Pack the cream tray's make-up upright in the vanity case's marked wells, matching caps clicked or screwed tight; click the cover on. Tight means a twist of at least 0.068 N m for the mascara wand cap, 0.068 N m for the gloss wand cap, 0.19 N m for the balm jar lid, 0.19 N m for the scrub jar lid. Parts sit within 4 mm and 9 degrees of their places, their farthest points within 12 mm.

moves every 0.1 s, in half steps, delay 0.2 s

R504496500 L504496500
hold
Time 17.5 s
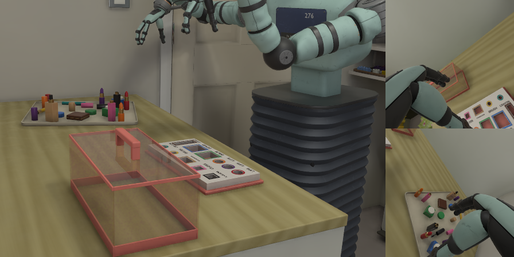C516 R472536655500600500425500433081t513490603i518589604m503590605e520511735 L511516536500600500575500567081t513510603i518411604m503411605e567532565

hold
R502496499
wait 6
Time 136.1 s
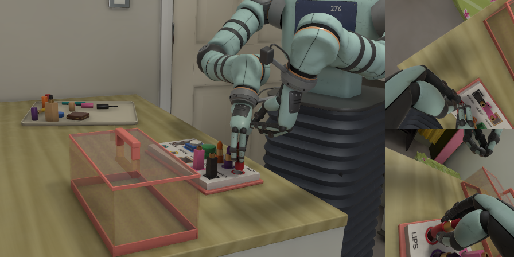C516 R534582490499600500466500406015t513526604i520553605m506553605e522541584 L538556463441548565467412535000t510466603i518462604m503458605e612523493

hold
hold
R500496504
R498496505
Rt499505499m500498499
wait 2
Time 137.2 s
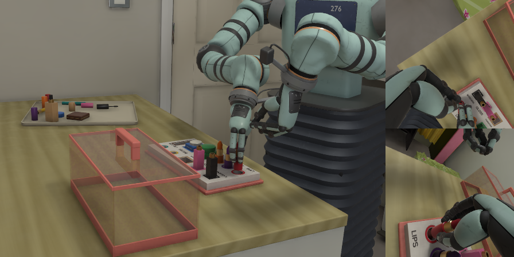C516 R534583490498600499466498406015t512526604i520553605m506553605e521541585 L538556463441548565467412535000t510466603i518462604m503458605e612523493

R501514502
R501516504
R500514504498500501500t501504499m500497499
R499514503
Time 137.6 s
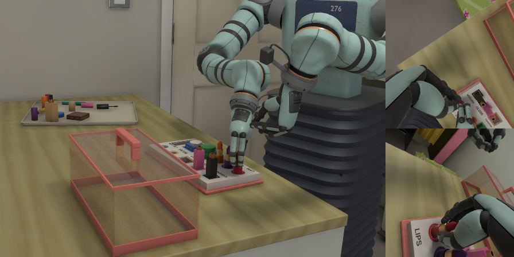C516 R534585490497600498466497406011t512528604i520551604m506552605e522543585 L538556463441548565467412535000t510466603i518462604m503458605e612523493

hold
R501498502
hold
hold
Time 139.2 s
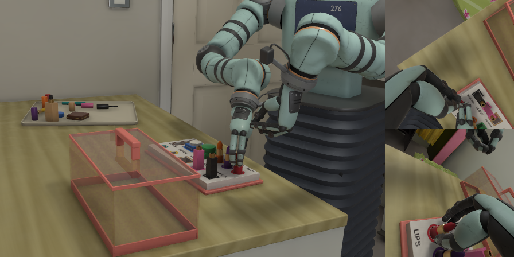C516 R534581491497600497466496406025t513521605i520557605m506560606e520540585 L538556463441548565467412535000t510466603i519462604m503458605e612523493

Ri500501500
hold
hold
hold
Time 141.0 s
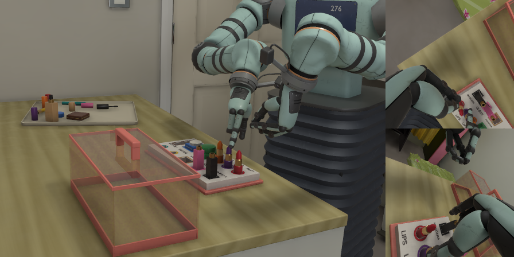C516 R531572495496600496459494409042t513503605i513577607m505536562e516541590 L538556463441548565467412535000t510466603i518461604m503458605e612523493

R447502583490536502500t500505500i500492500e476528570
R446502581492536501500t500503500i500498500m500500499
R446502581492536501500t500500499i500499500m500501500
R448502581490536502500t500499500i500498500m500501500
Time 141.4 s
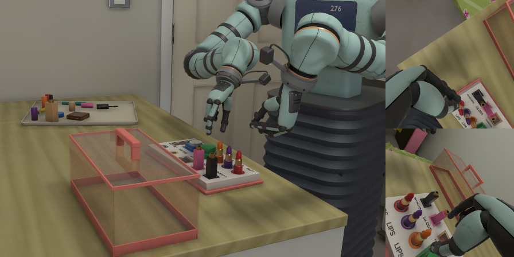C516 R519572513494599489437487423029t513511605i513568606m505536562e510548606 L538556463441548565467412535000t510466603i518461604m503458605e612523493

R446502581491536504500t500501500i500495500m500500499
R447502583493536503500t500501500i500499500m500499500e498518565
R448504582492536501500t500505500i500497500m500499499e500514565
R448504581490536502500t500501500i500500499m500500501e505516562
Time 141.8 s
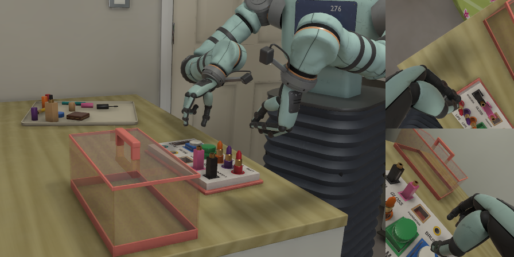C516 R506573530489598484419482444028t513511604i513566606m505537562e509554622 L538556463441548565467412535000t510466603i518461604m503458605e612523493

R448502581491538504500e509514561
R448502581491538504500i500501500e510510558
R448504581492536501500e510508558
R448504581492536501500e513508555
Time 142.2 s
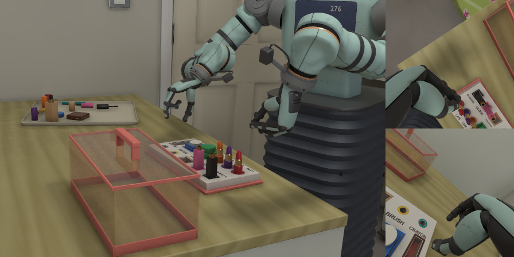C516 R494574547483596480407477470025t513513604i513565605m505537562e511557636 L538556463441548565467412535000t510466603i518461604m503458605e612523493

R448502581491536504500e514506552 Li500499500
R448502581491536504500e513502551
R448502581490536502500e514500546
R449502578492536501500e514500542
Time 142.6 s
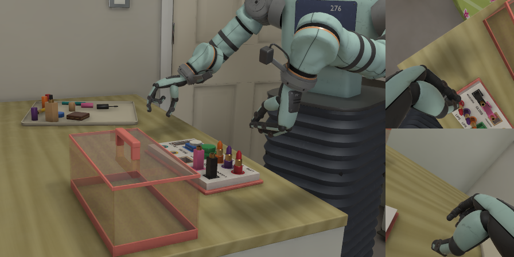C516 R482575565476595478403475498026t513513604i513566605m505537562e513558649 L538556463441548565467412535000t510466603i518461604m503458605e612523493

R449502578493536503500e515500537
R448502581491536504500e514500535
R450502580490536502500e512498532
R449502578490536502500e512498525
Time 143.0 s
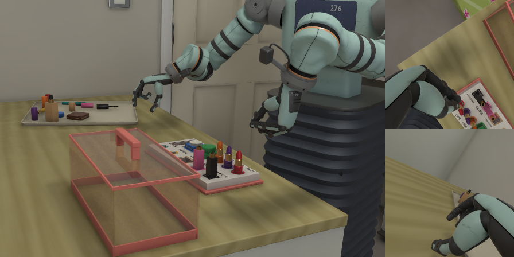C516 R469576582470593479407475525026t513513604i513566605m505537562e517557659 L538556463441548565467412535000t510466603i518462604m503458605e612523493

R449502578491536504500e511498522
R451502577493536503500e507498519
R449502578492536501500e505498513
R449502578490536502500e504498509
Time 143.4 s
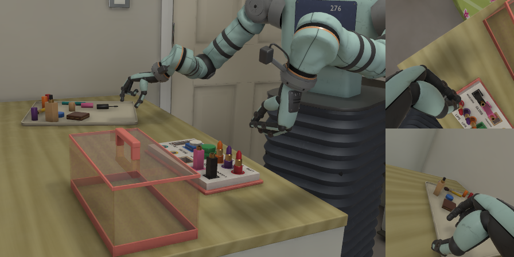C516 R457577599463591481417477552026t513513604i513566605m505537562e519556665 L538556464441548565467412535000t510466603i518462604m503458605e612523493

R449500578491536504500e500496506
R449500578491536504500e499496503 Li501498500
R449500578490536502500e495496498
R451500577492536501500e490494495
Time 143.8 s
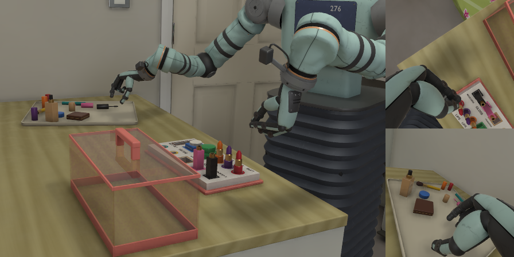C516 R444577617457589485435481574026t513513604i513566605m505537562e520555668 L538556463441548565467412535000t510466603i518462604m503458605e612523493

R448500576492536501500e484492493
R448500576491536504500e481490490
R450500575491534504500e478488487
R451500573490534502500e474484484
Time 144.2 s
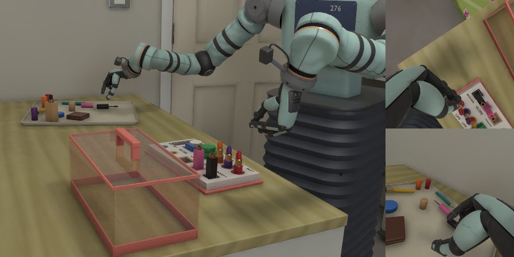C516 R432578634453588490458487590026t513513604i513566605m505537562e517554668 L538556464441548565467412535000t510466603i519462604m503458605e612523493

R454500569492532501500e471480481
R464506555494526502500e474482482
R475510535496518501500
R489506517
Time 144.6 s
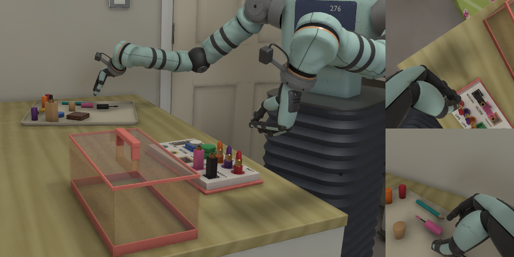C516 R421579650451587496481494598026t513513604i513566605m505537562e512550665 L538556464441548565467412535000t510466603i519462604m503458605e612523493

R500498504501502502500
hold
hold
hold
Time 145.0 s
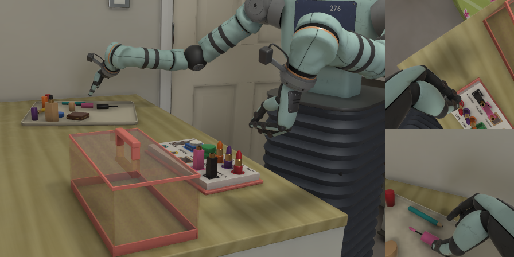C516 R418581654450586498487495599026t513513604i513566605m505537562e511549664 L538556464441548565467412535000t510466603i519462604m503458605e612523493

hold
R504496499
R505496496 Li500498500
hold
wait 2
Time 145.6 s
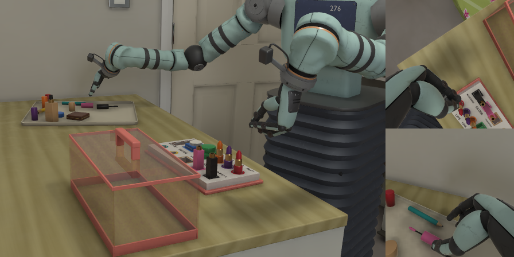C516 R419581653450586498487494599026t513513604i513566605m505537562e511549664 L538556464441548565467412535000t510466603i518462604m503458605e612523493

R498514501t500505500i500495500
R492532501
R489542500498502501500t500505500i500495500
R491542499t500504500i500496500
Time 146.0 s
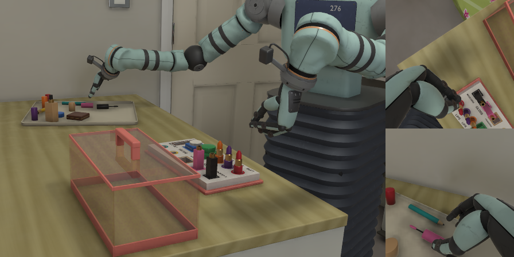C516 R417585653450587498487494599021t513516605i513563605m505537562e510549662 L538556464441548565467412535000t510466603i518462604m503458605e612523493

R496532500i500496499m500500499
R498518501t500501500i500498500m500499500
Rt500502500i500498500m500500499
Rt500503500i500497500m500500499
